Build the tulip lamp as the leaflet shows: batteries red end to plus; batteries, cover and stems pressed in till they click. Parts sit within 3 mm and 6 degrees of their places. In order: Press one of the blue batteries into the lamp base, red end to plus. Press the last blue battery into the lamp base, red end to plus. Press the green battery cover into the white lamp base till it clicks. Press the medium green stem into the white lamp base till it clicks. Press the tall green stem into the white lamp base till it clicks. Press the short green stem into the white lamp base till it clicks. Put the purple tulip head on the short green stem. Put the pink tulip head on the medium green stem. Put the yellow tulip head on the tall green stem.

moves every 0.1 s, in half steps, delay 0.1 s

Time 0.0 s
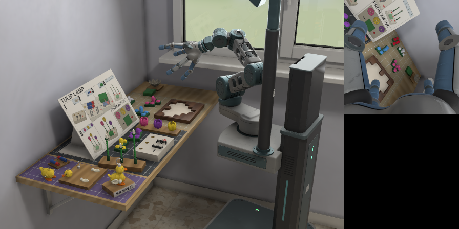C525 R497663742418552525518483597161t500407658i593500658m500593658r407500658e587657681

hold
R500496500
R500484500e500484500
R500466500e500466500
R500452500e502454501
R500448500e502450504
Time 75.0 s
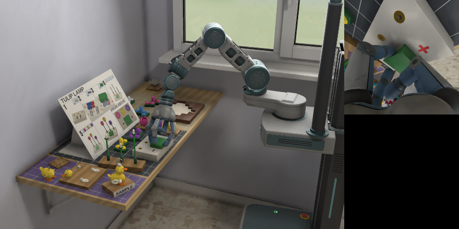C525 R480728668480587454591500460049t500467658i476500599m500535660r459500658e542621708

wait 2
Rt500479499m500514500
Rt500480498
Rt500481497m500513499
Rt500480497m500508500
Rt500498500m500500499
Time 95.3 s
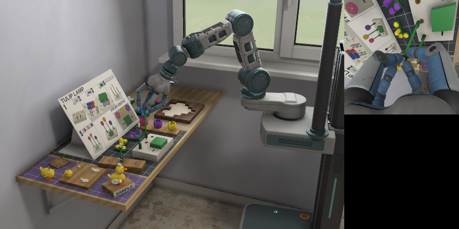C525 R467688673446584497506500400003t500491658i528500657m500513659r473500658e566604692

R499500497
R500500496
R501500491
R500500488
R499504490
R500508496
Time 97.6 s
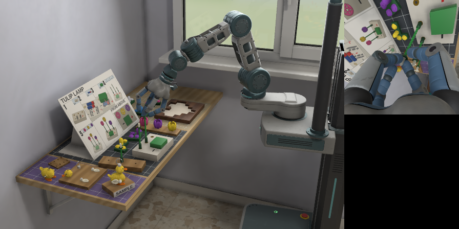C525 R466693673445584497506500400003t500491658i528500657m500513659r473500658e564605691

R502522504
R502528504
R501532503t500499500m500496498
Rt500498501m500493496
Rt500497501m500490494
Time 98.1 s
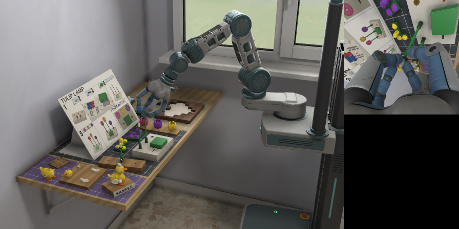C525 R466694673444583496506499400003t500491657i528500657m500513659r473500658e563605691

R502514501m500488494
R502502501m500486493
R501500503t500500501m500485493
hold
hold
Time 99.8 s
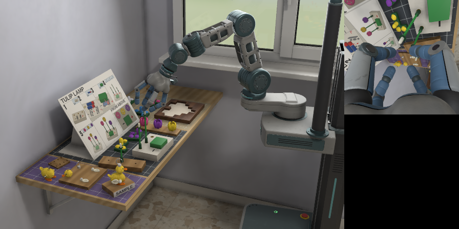C525 R464683663446584497506500400038t500472658i531500657m500529657r470500658e564605687

R441530420
R439546416
R439554419
R450554432
R460550446
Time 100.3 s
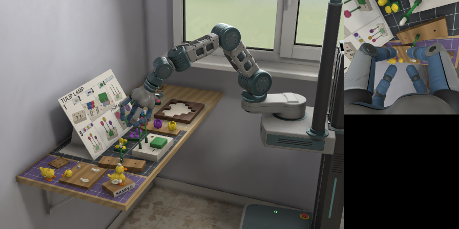C525 R451693644447585497506500400036t500473658i528500657m500528657r472500658e550614673

R471540464
R480530479
R490518489
hold
hold
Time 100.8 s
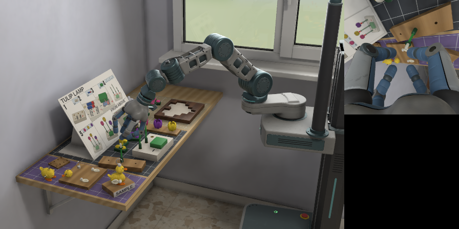C525 R445701637446584497505500400036t500473658i528500657m500528657r472500658e542622666

hold
hold
R497516501
R495534501
R492546502
R490548501
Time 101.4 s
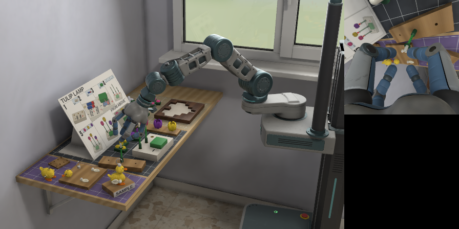C525 R445705637446584497506500400036t500473658i528500657m500528657r472500658e541623665

R493538500
R496528500
R498514499
R500504500
hold
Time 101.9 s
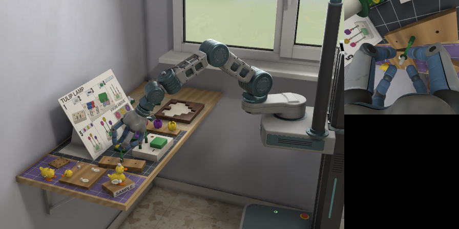C525 R443713637446584497506500400036t500473658i528500657m500528657r472500658e538628664

hold
R500500500
Rt500515501m500491501
hold
Rt500516499m500491501
Rm500491500
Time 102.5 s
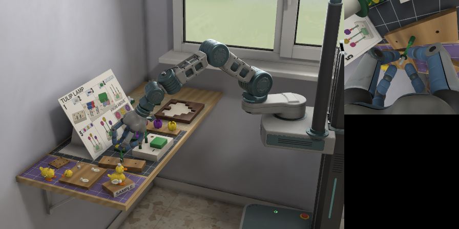C525 R443714637446584497506500400017t500485659i528500657m500521658r472500658e538627664

Rm500490499
Rt500501500m500491499
Rm500492499
Rm500489497
Rt500503499m500486495
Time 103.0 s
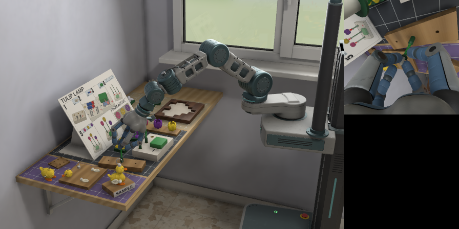C525 R443713637446584497506500400005t500489659i528500657m500512659r472500658e538627664

Rt500505498m500485493
Rt500507496m500484491
Rt500510494m500487492
hold
R500498500
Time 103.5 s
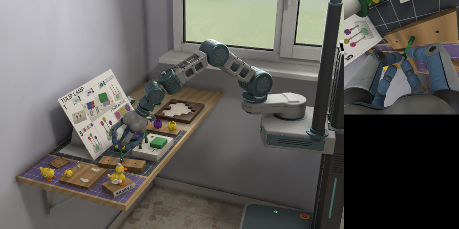C525 R443714637446584497506500400003t500488658i528500657m500510659r472500658e538627664

R500488500
R500478500
R500466500
R503458502
R524448515498502499500
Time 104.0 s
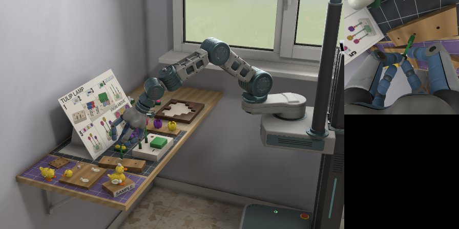C525 R443708637446584497506500400003t500489658i528500657m500511659r472500658e539626665

R549442527496502495500
R573434546490502489500
R585434561488502486500
R587438576488504486500
R585446587491506488500
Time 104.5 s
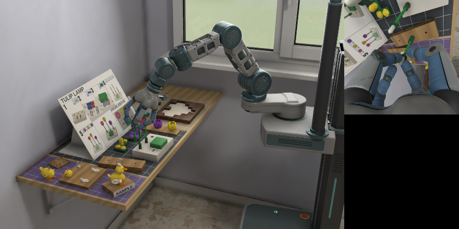C525 R459693648451587492503493400003t500489658i528500657m500511659r472500658e551612676

R578460599498508492500
R566476610502510497500
R545500611506510501500
R522522607509510505500
R502546585511510509500
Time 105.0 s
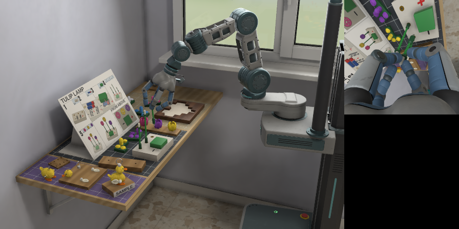C525 R475686675453588496495493400003t500489658i528500657m500511659r472500658e570603693

R489564561513510510500
R488572532511508509500
R492568514506504506500
R498550503
R500530500502500501500
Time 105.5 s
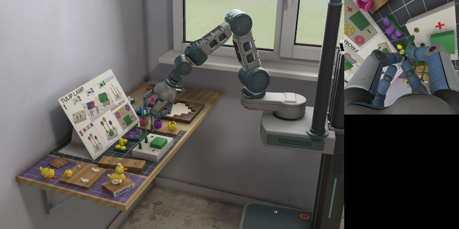C525 R473702686447584505490500401003t500489658i528500657m500511659r472500658e565605694

hold
R501504498
hold
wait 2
R499502497
R498504496
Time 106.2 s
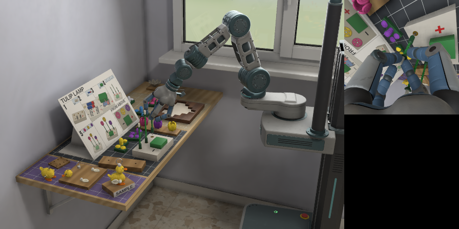C525 R473705686446584506490500401003t500489658i528500657m500511659r472500658e563605693

R498508496
R499510497
R501510498
R500510500
R502512501
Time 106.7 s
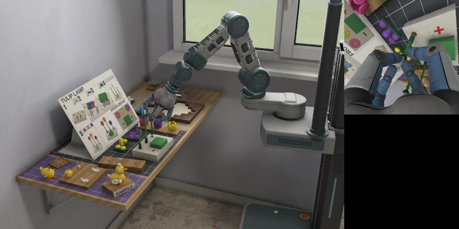C525 R473708685446584506490500401003t500489658i528500657m500511659r472500658e561606692

R501512503
R501512503
R501510503
R501510503
hold
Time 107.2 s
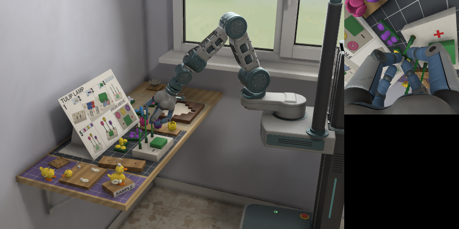C525 R473710686446584506490500401003t500489658i528500657m500510659r472500658e560607692

hold
R500500500t500502500m500499499
Rt500503500m500498498
Rt500505499m500496496
Rt500507498m500494495
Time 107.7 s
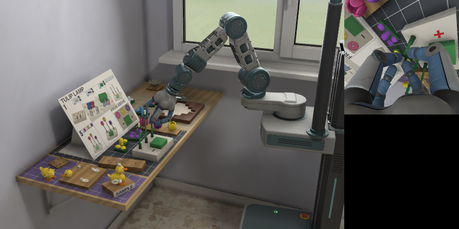C525 R473710686446584506490500401005t500489659i528500657m500512659r472500658e560607692

Rt500508496m500491494
Rt500507495m500487493
R500506500
R500516500
R500522500
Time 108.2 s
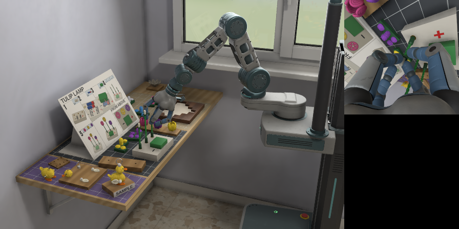C525 R473711686446584506490500401003t500491657i528500657m500512657r472500658e560607692

R502526501t500500501m500495500
R502526501m500491499
Rt500499502
R503518502m500491499
R501506503t500502501m500489497
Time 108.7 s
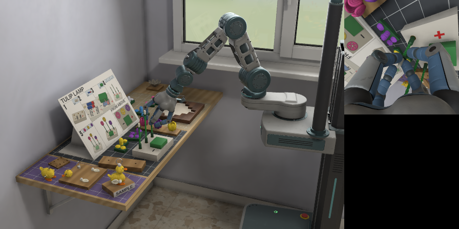C525 R473711686445583505490500401003t500489658i528500657m500511659r472500658e558607692

R501500503t500504499m500489495
hold
Rt500504496m500502498
Rt500506494m500507500
Rt500508492m500509500
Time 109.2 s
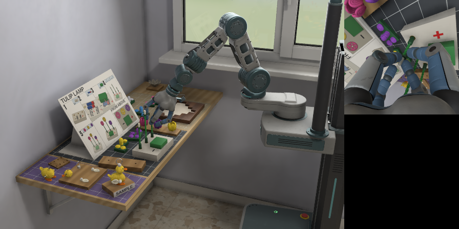C525 R473711686446584506490500401005t500488659i528500657m500512659r472500658e559607692

Rt500506495m500505500
Rt500500501m500499500
Rt500495504i501500500m500497500r499500500
Rt500493503i504500500m500499500r496500500
R498498499t500493502i506500500m500503500r494500500
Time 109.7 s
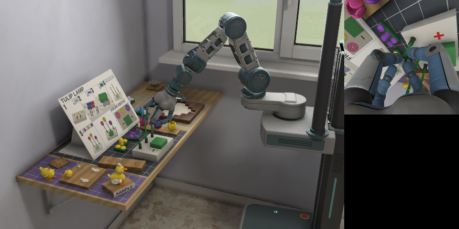C525 R473711686446584506490500401007t500489657i528500657m500515659r472500658e559607692

R503482499t500478500i516500500m500523499r484500500
R508464502497504501500t500479500m500523499
R515462514489516503500t500484499i508500500m500517499r492500500
R519470526477532503500i499500500m500506499r501500500
R518482532466550503500i494500500r507500500
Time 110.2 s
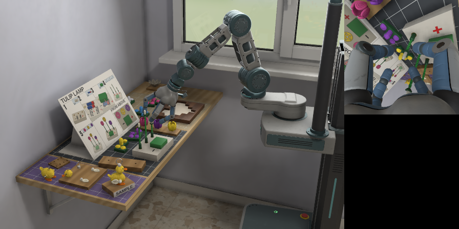C525 R475705688446584505482495402051t500466658i542500657m500535658r457500658e564605694

R516486531456562504500i493500500r508500500
R515492533448570501500m500499500
R513496533444574499500t500501500i497500500
R510502537443574498500r501500500
R507506535444574496500
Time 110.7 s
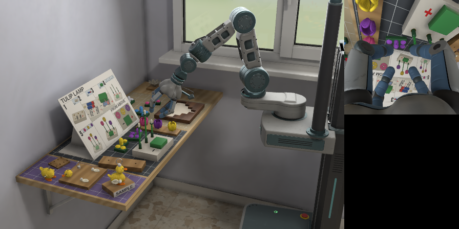C525 R479703696447585501432458439051t500465658i535500657m500535658r466500658e570603699

R503508537443574494500
R500512535442572491500
R500514535443572489500
R500516535444572485500
R498514534443572482500
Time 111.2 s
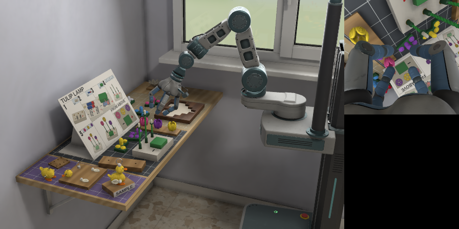C525 R479706706452587490414456526050t500466658i535500657m500534658r466500658e567604706

R498514534444570480500
R499514532445570478500
R501514533446568474500
R501514533448568471500
R499514532449564469500
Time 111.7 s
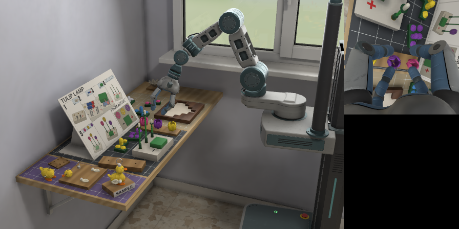C525 R480709713459588476442495581050t500466658i535500657m500534658r466500658e561607714

R498514529455556470500
R500514531464548474500
R501514529475534480500
R502514524484522488500
R500510516492510493500
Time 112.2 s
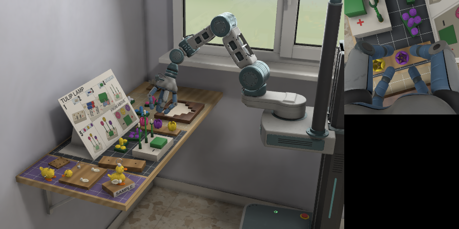C525 R480713720467587463484533593050t500466658i535500657m500534658r466500658e554614726

hold
hold
R501500498
hold
R499512497
R497532493
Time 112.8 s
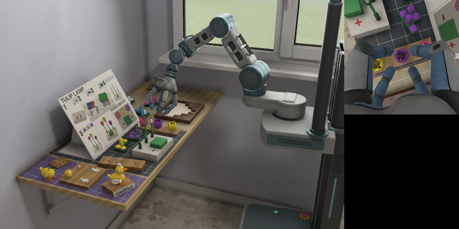C525 R480714722468587462487535593050t500466658i535500657m500534658r466500658e553616728

R494550491
R494562491
R494558491499500502500
R494546494
R498528496
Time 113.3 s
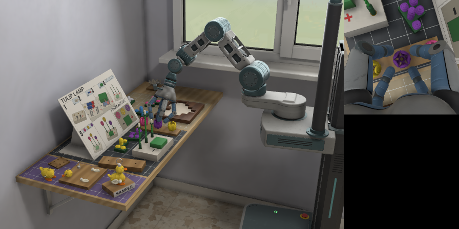C525 R478726720468587462487536592050t500466658i535500657m500534658r466500658e547621729

R499512497
hold
hold
hold
Rt500512500i488500500m500487500r513500500
hold
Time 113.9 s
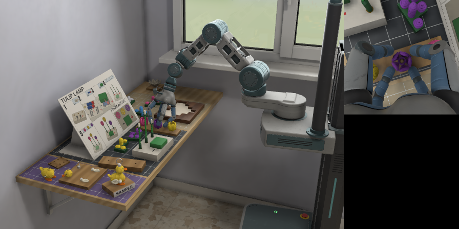C525 R478730719467586462487536592049t500466658i535500657m500534658r466500658e545623730

Rt500513500i488500500m500487500r513500500
Rt500502499i499500499m500496498r503500498
R500502500t500504496i494500496m500491495r507500495
Rt500508495i489500494m500487493r512500493
R500496500i488500494m500486493r513500494
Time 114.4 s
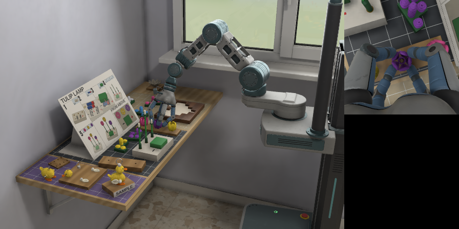C525 R478730719467586462487536592037t500472658i528500658m500528658r472500658e545623730

R500484500r512500495
R500472500t500508497i490500496m500487494
R500464500
R499456490506500501500
R497448475514504504500
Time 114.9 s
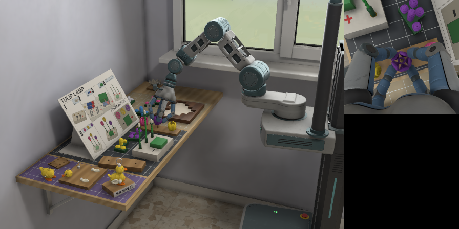C525 R478724719467587462487535593036t500473657i528500657m500528658r473500657e548620729

R493436454524506507500
R491426441532510510500
R489422433525508508500
R489424430510504503500
R486440431492500498500
